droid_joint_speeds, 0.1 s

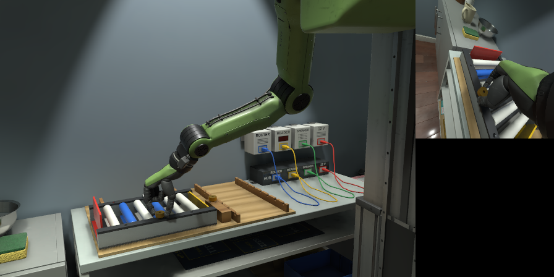R joints -21 31 94 -45 52, 348 -392 79, 0 0 -100, 83 -55 0, 14, tips 16 27 124, 15 68 125, 7 45 69, -10 42 61. Torso joints 925. Base. Camera 438 504 437, -24 -95 -18, -97 25 -3

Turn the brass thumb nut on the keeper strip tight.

[0.00, 0.00, 0.00, 0.00, 0.00, 0.83, -0.062, 0.010, -0.001, 0.068, -0.008, -0.002, 0.000, 0.000, 0.000, 0.000, 0.000, 0.000, 0.000, 0.000, 0.000, 0.00]
